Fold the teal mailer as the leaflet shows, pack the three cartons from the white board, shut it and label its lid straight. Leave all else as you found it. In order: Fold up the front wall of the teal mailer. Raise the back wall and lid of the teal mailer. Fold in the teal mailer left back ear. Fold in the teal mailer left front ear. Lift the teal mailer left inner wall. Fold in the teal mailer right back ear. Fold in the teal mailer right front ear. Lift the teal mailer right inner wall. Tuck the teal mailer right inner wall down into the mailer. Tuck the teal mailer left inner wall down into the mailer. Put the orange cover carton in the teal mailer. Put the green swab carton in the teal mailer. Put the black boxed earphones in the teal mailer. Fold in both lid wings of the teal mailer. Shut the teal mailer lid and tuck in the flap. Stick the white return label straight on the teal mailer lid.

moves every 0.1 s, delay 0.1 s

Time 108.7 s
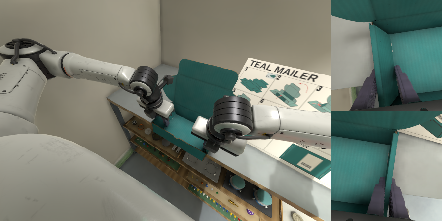C546 R541604299516596524583500445009e600533256 L497604329516596524583500445035e412531323 E528546

hold
R499502500 L499501501500500500464
R499500500 L498501502
L497500503
L496500503
L497500503
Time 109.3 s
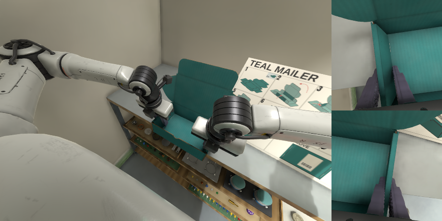C546 R541604299516596524583500445009e600533256 L496604329517596524583499445024e410531322 E528546

L498500502
hold
L500501501e502495500
Re501499500 Le501495500
hold
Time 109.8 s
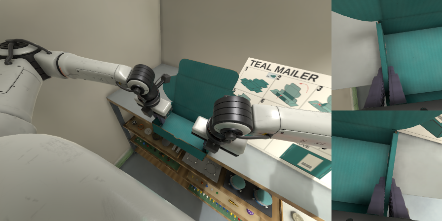C546 R541604299517596524583499445009e600533255 L494604330516596524583500445009e409530321 E528546

L500501500
hold
R499500500500499500513
hold
hold
hold
